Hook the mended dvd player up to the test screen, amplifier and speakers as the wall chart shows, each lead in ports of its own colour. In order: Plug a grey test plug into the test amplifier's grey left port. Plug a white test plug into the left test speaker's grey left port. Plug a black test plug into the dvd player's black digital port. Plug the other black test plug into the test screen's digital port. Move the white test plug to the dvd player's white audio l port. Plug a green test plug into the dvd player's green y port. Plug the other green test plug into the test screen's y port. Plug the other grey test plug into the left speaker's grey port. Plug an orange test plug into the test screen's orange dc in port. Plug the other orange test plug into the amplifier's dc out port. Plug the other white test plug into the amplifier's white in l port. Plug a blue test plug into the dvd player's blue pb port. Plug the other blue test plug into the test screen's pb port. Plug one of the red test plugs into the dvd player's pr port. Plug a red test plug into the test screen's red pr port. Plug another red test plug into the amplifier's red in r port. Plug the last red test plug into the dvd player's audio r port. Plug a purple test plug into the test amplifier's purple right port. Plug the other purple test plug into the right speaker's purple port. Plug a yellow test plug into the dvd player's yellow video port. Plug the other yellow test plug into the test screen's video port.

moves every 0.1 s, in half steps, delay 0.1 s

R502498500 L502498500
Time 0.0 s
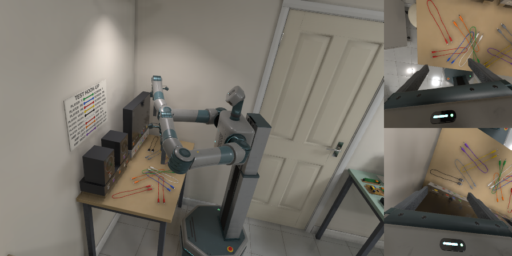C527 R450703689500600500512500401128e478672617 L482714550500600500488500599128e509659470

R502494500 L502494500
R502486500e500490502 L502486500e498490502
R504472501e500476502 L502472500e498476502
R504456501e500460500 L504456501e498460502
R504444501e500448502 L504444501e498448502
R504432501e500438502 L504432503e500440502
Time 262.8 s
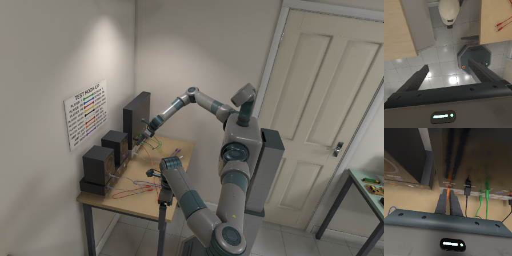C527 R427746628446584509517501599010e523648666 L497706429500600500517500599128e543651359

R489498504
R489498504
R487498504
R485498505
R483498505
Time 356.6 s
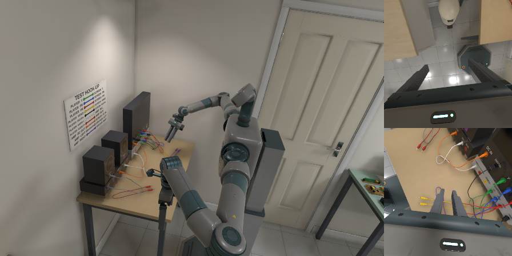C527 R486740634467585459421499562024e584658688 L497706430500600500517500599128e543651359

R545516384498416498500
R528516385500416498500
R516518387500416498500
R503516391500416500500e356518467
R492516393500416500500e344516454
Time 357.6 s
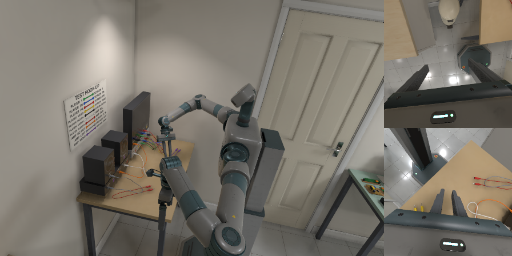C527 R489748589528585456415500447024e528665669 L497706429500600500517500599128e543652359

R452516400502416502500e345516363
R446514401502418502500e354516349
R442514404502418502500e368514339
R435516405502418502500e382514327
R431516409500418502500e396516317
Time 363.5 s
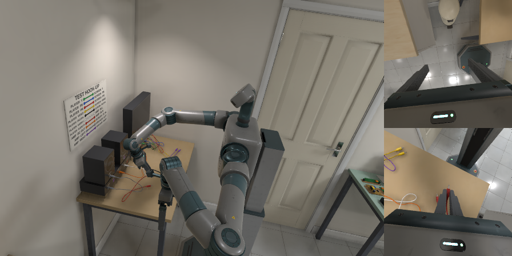C527 R470743545551586503507500400010e486663610 L497706429500600500517500599128e543652359

R522362490498572489500
R520360489497572491500e530436584
R518358491495570491500e536428583
R517358493495570493500
R516356493495568493500
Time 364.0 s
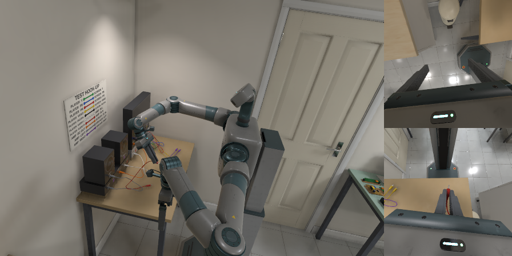C527 R473715542551583476457500410010e493649628 L497706429500600500517500599128e543652359

R513354494495566493500
R513352494493564493500e551426568
R511352496493562495500e556422565
R511350496493562495500e559418559
R511352496492560497500
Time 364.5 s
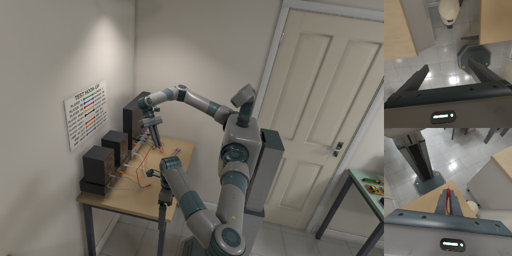C527 R475684541536580452420500440010e504632643 L497706429500600500517500599128e543651359

R511356498492560497500
R511368498494554497500
R509384497494546497500e554432528
R508408499496536499500
R506430499496528499500
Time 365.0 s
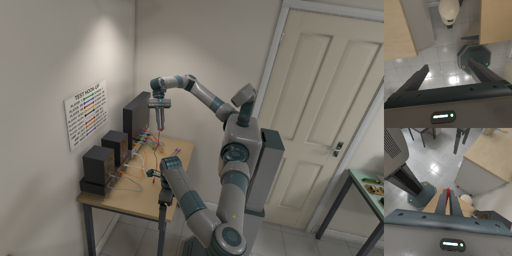C527 R477657540516577438403500475010e516617651 L497706429500600500517500599128e543651359

R506454501498518500500
R504474501498510500500
hold
R502496502
hold
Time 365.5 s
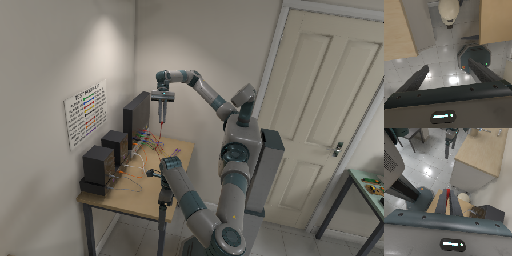C527 R477649540509576436401500486010e519613652 L497706429500600500517500599128e543652359

hold
hold
hold
hold
hold
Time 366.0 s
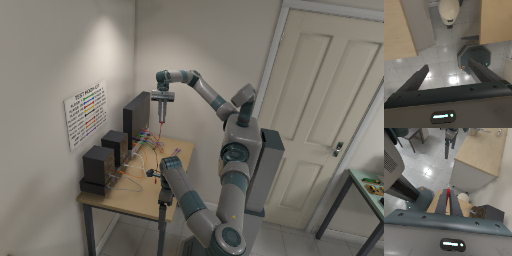C527 R477649540509576436401500486010e519613652 L497706429500600500517500599128e543652359

hold
hold
hold
hold
hold
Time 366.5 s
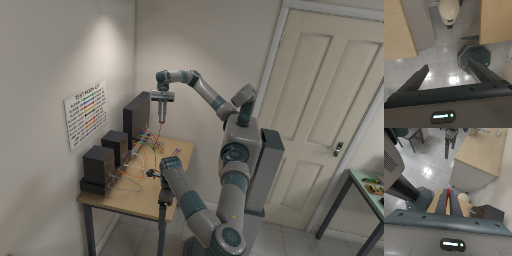C527 R477649540509576436401500486010e519613652 L497706429500600500517500599128e543652359

hold
hold
hold
hold
hold
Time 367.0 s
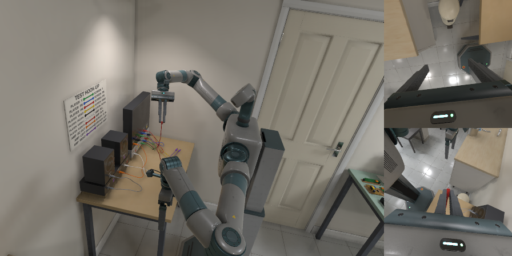C527 R477649540509576436401500486010e519613652 L497706429500600500517500599128e543652359

hold
hold
hold
hold
hold
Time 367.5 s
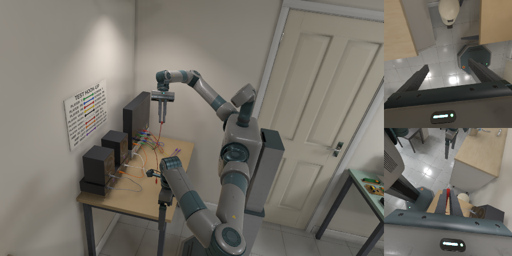C527 R477649540509576436401500486010e519613652 L497706429500600500517500599128e543652359

hold
hold
hold
hold
hold
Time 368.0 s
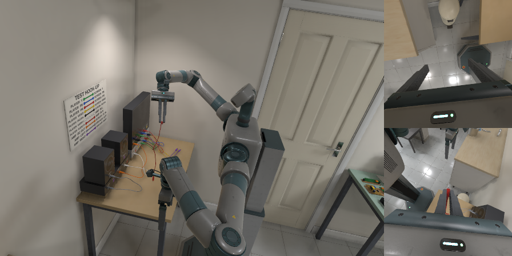C527 R477649540509576436401500486010e519613652 L497706429500600500517500599128e543652359

hold
hold
hold
hold
hold
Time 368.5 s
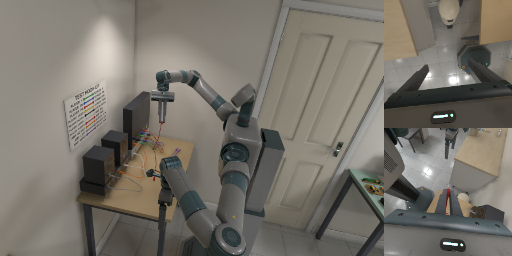C527 R477649540509576436401500486010e519613652 L497706429500600500517500599128e543652359

hold
hold
hold
hold
hold
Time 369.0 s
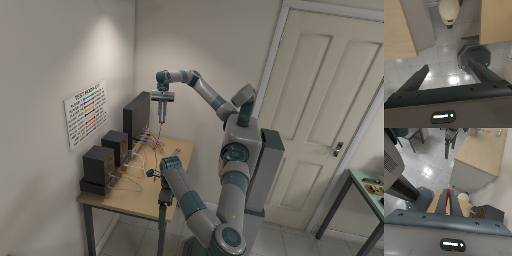C527 R477649540509576436401500486010e519613652 L497706429500600500517500599128e543652359

hold
hold
hold
hold
hold
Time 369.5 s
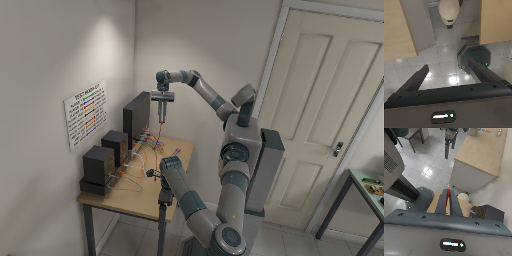C527 R477649540509576436401500486010e519613652 L497706429500600500517500599128e543652359

hold
hold
hold
hold
hold
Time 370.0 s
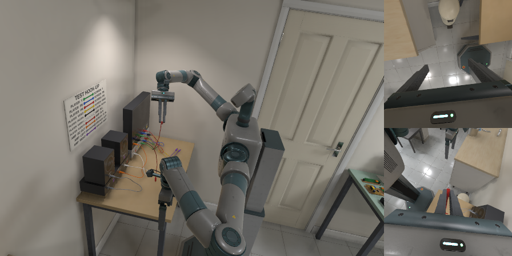C527 R477649540509576436401500486010e519613652 L497706429500600500517500599128e543652359

hold
hold
hold
hold
hold
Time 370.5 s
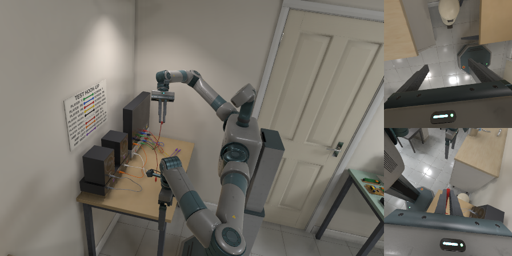C527 R477649540509576436401500486010e519613652 L497706429500600500517500599128e543652359

hold
hold
hold
hold
hold
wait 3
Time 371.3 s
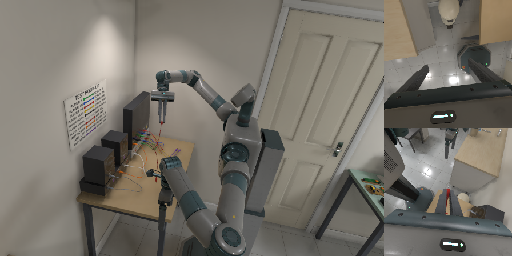C527 R477649540509576436401500486010e519613652 L497706429500600500517500599128e543652359

R503498505500504500500
R503498509500508500500
R503498515500514500500
R502500521500522500500
R501500527500528500500
R501498531500532502500
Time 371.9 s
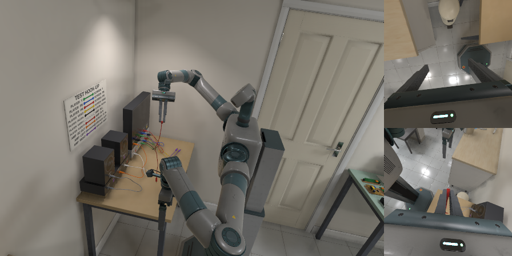C527 R477649542503576435400500495010e523612655 L497706429500600500517500599128e543652359

R500498533500534502500
R500498533500536502500
R502500533500536500500
R500500535500538500500e551478523
R500498535500538500500e551474519
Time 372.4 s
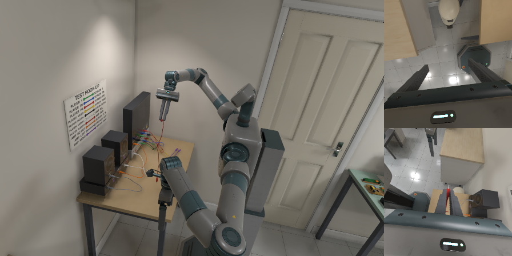C527 R476650548487576437402499520010e533609662 L497706429500600500517500599128e543652359

R500502536500540500500e551474519
R501518543500544500500e553480520
R500542549502546500500e551486521
R502574549502540498500e539500521
R502602547502534498500e521514518
